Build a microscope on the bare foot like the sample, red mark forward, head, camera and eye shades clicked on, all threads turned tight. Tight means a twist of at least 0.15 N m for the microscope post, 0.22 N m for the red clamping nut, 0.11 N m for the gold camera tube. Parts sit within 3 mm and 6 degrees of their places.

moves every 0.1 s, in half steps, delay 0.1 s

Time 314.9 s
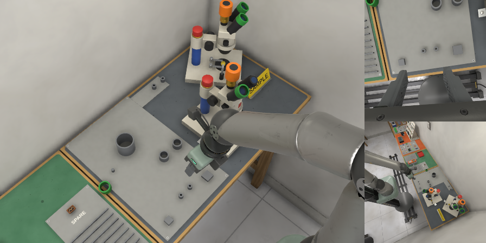C556 R505727367477597510569509571051e565612310

R384550504503448481500
R383548510503450481500
R382548512505448482500
R384548513505448482500
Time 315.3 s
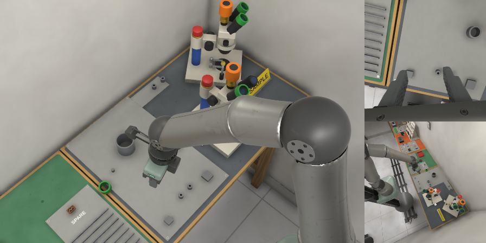C556 R480738367490599506536498593051e544620329

R384548513505450482500
R383548515505450480500
R388544513505452482500
R397542513504454484500
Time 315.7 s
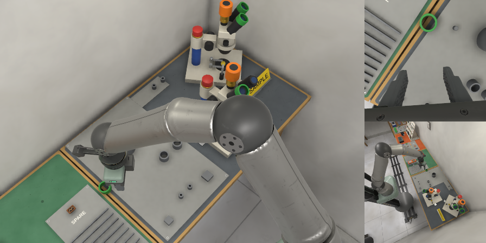C556 R454749370503600507497493600051e521636340

R422540512504464488500
R458538508503482495500
R486528506501492498500
hold
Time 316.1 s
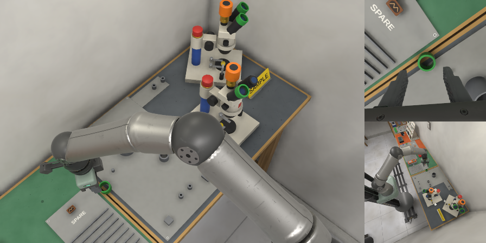C556 R437758372510599511471493595051e505653344

hold
R502498501
hold
hold
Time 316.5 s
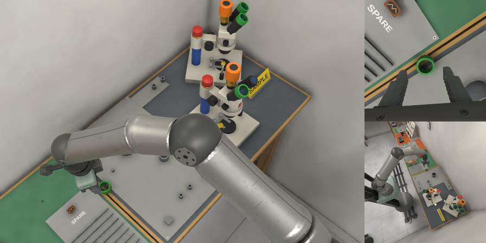C556 R437759373510599511469493595051e505654344

R509518505
R519540507
R520556510
R513560509
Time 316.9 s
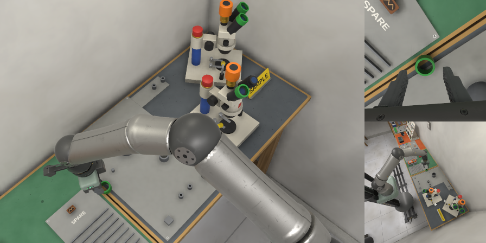C556 R439763374510599511469493595051e505655345

R508552506
R504534504
R502516501
hold
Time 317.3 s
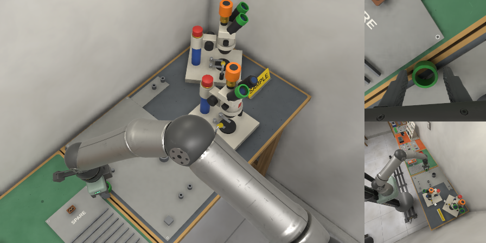C556 R441774375510599511469493595051e502660347

R500500500
hold
R500500500500502500460
R500500500500502500460
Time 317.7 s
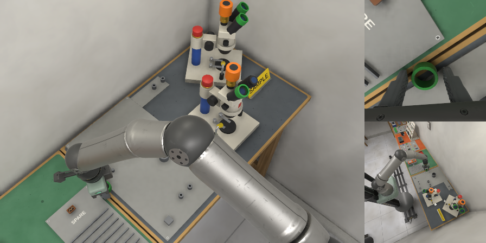C556 R441775375510599511469493595049e502660347

R500500500500500500465
hold
R500496500
R502480501
R507460499499504502500
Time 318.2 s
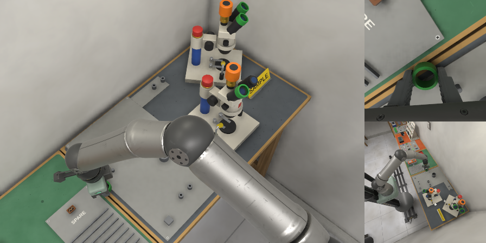C556 R441774375510599511470493595035e502660347

R524444501499514506500
R543436504498526508500
R563426508496540512500
R576420509495548515500
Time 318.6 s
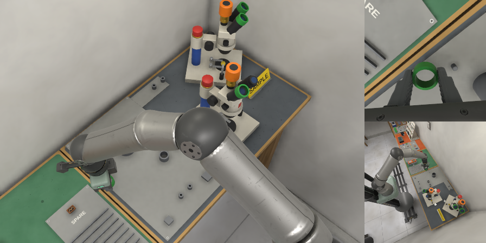C556 R446763376507599510480492598035e509650346

R582414510494550517500
R582414510492552516500
R582414510492552516500
R582414510494550517500
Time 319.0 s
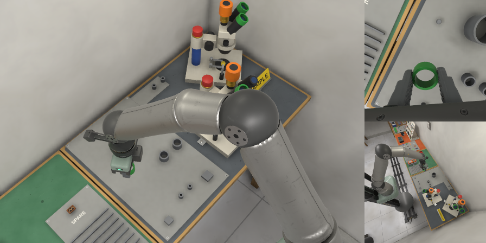C556 R463745378497600504519496598035e529632342

R582414510494550517500
R581414512495552515500
R581412512495552515500
R581414512494550517500
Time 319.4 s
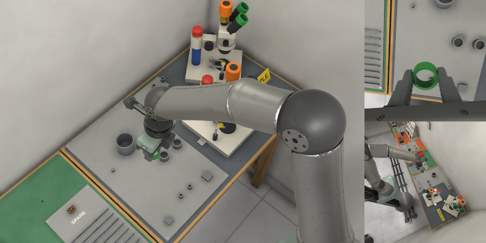C556 R482726380485599504555505583035e549619330

R585418518494552517500
R588424525492554516500
R591436537493554519500
R593452552493556519500
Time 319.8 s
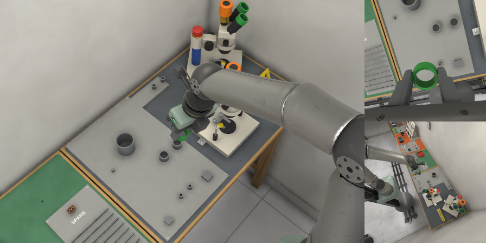C556 R500708384474596507582518554035e564613313

R594470563494556517500
R593486574494556517500
R591498582494554517500
R591506586494552517500
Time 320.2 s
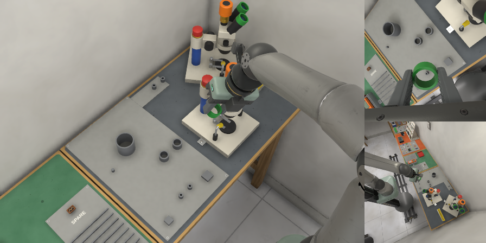C556 R521700397465592516593533515035e570612309

R591510586496552516500
R589510586496552516500
R579508578495546513500
R568510568496540512500
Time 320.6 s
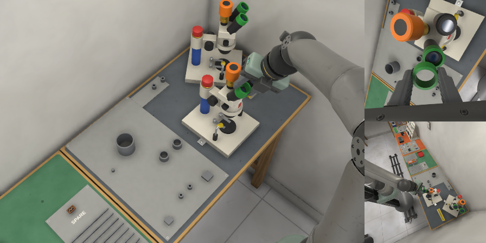C556 R541702415462589526587544477035e570613317

R539518547498526508500
R512524529500512504500
R498518513
hold
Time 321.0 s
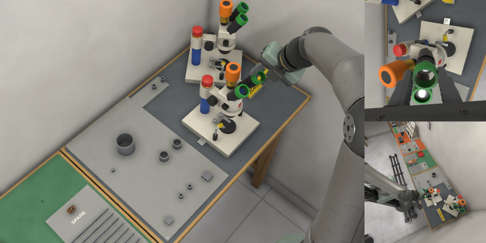C556 R551705427462587532577549459035e570615326

hold
hold
R500500500
R499504502
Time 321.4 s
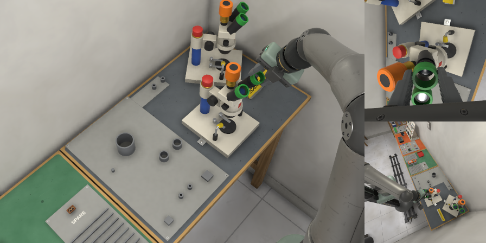C556 R550706427462587533577549459035e569615327

R498508504501502498500
R496510503
R495508502
R496508504
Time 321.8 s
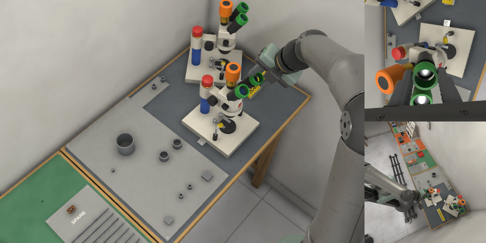C556 R550708427463587533577549458035e569615327

R496510504
R496510503
R496508503
R496508503
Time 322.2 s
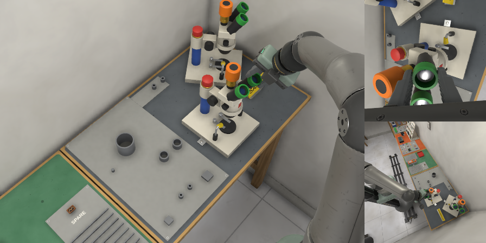C556 R549710428463587533577549458035e569616329

R496508503
hold
R500500500
hold
hold
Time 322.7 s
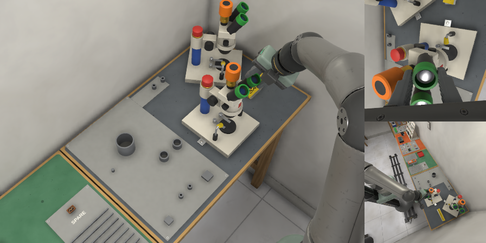C556 R549710428463587533577549458035e569616330

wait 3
R499504502
R496508503
R496512504
R493516505
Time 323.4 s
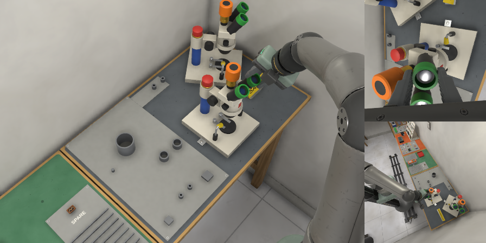C556 R549710428463587533577549458035e569616330

R492518507
R490522506
R490522506
hold
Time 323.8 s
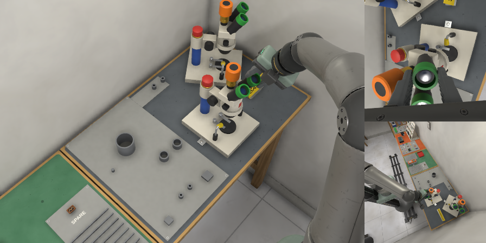C556 R549711429463586534577549459035e569616330

hold
hold
R492514503
R496508500
R496504498
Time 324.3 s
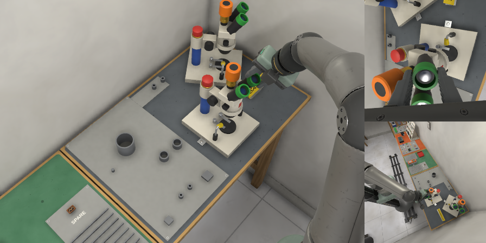C556 R549711429463586534577549459035e569616330

R499500497
hold
hold
R499500497500502500500
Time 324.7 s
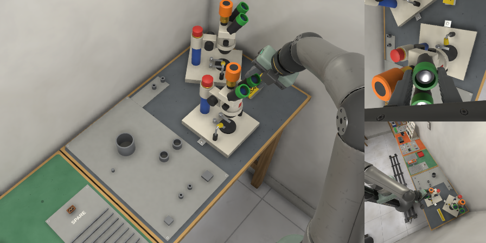C556 R549711429463587534577549458035e569616330

R499500497500504500500
R499500497500504500500
R499500497499504502500
hold
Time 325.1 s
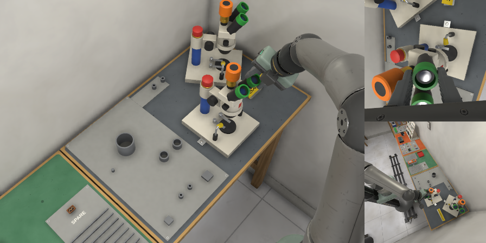C556 R549711428464587535575549456035e568616329

hold
R498500499500500500516
hold
R500500500
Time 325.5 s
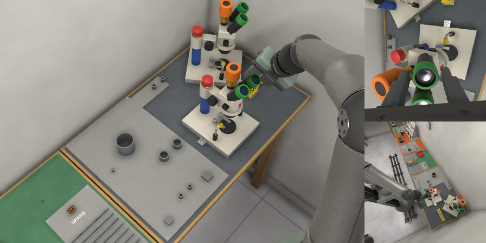C556 R548711428464586535575549456051e569616329

hold
R503496499
R509478491
R517458480
